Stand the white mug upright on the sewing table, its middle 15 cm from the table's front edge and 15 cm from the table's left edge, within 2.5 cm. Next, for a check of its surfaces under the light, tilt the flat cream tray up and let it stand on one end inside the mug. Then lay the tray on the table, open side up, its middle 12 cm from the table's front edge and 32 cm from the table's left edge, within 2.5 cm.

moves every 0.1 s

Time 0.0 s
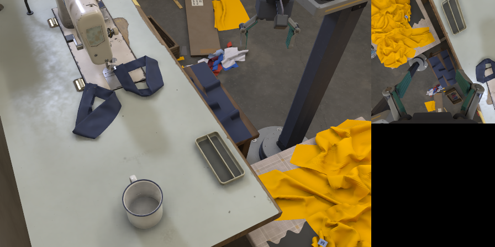C552 R550644422501599490400501500096e584534466

hold
R495502495498501500500
R487506487496502500500
R478510477493502500500
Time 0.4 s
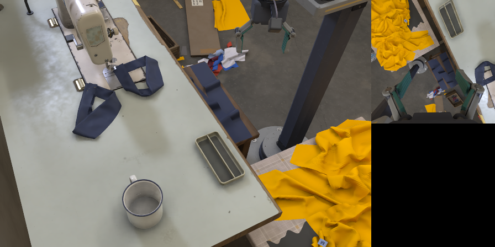C552 R546646418501599486400501502096e581535464

R470513468490503501500
R464515463488504501500
R462515462488504501500
R462515461488505502500
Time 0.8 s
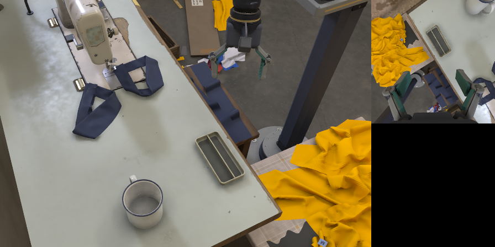C552 R531653401499595470400501507096e568542456

R463515461487505502500
R462515461487504502500
R462515461487504502500
R462515461487505503500
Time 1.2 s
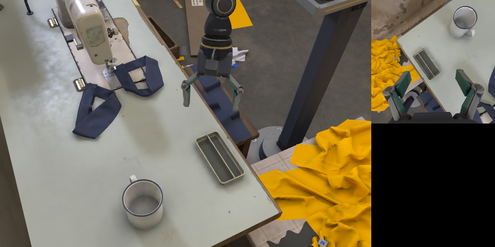C552 R514660384495588453401501514096e553554452

R462515461487505503500
R462515461487505503500
R462515461487505503500
R462515461487505503500
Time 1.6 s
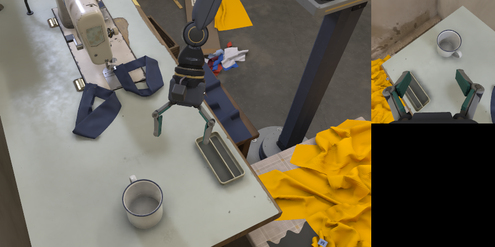C552 R498667367488578439402501520096e540571448

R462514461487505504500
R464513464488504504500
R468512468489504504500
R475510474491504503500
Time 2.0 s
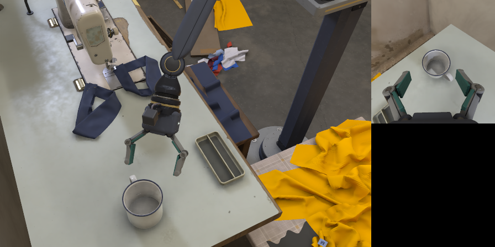C552 R483673352480567428404500526096e533593444

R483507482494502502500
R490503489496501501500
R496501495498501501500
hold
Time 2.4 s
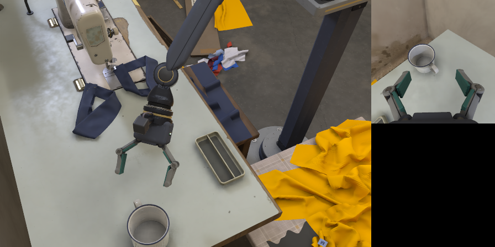C552 R480674348479563425404500528096e533602441

hold
hold
R501499494498503501500
R504499486495505502500
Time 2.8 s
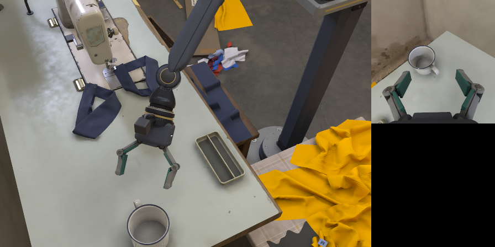C552 R480674347477562425405500530096e533602441

R508500478493507503500
R509500474491510503500
R508499475491510503500
R506499479493509504500e501526499
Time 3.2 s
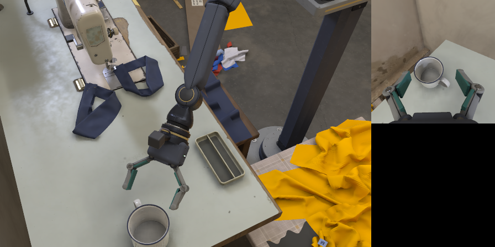C552 R484674336463550422410500543096e533610441

R504499484494506503500e503521497
R503499489496504502500e503516498
R501500495498502501500e501510500
Re500504500
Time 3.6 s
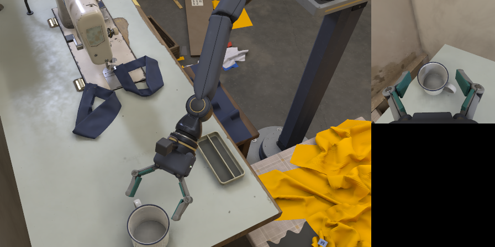C552 R485674332457546422412500548096e534616439

R500500500
hold
hold
R499506496498502501500
R497512492496503502500
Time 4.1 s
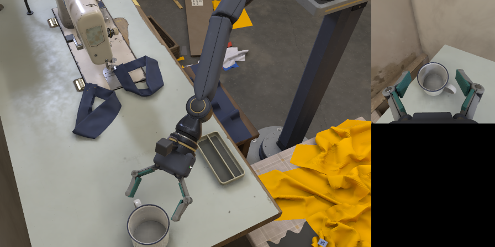C552 R485674331457545422412500548096e534619439

R496516491497503502500
R495517491498502502500
R495517493
R497513495
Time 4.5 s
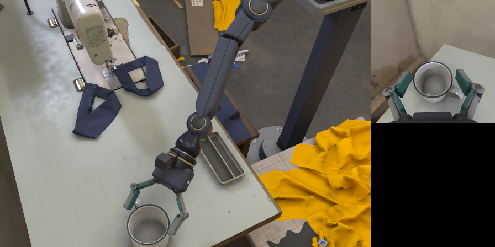C552 R483682327453541422414500552096e542630433

R499505496
hold
hold
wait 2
R500500500500500500460
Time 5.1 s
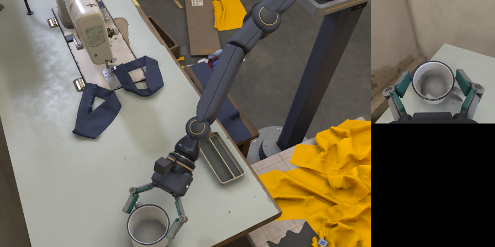C552 R483683326453541422414500552096e546632430

R500500500500500500460
R500500500500500500460
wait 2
R500500500500500500460
R500500500500500500460
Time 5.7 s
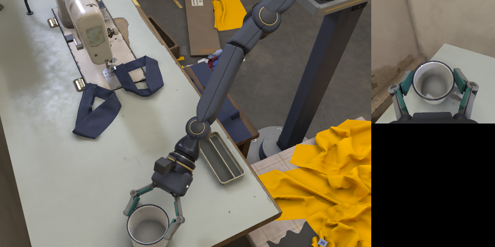C552 R483683326453541422414500552087e546632430

R500500500500500500490
R500500500500500500490
R500500500500500500490
R500495500
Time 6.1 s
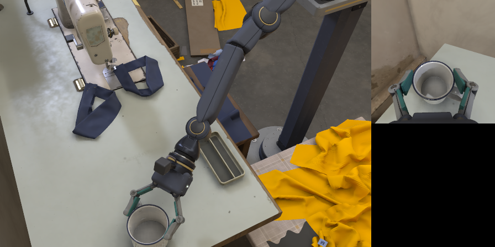C552 R483683326453541422414500552086e546632430

R500485500
R504480506500497500500
R513480515500493499500
R520480521500490500500
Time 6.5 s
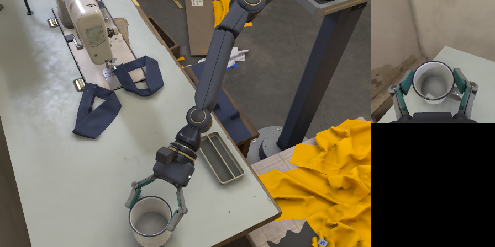C552 R485676329456541420412500548086e535624439

R527488528500486500500
R532495534499484500500
R533497536499483500500
R533499534500483500500
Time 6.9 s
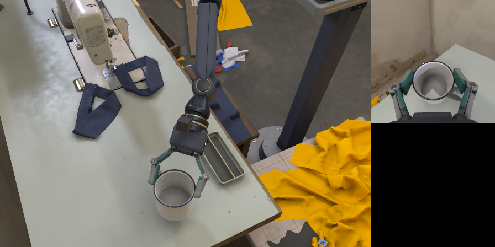C552 R498672344474540412404500528086e523620462

R529500530500485499500
R524501526500488499500
R518501519500491500500
R512501512500493500500
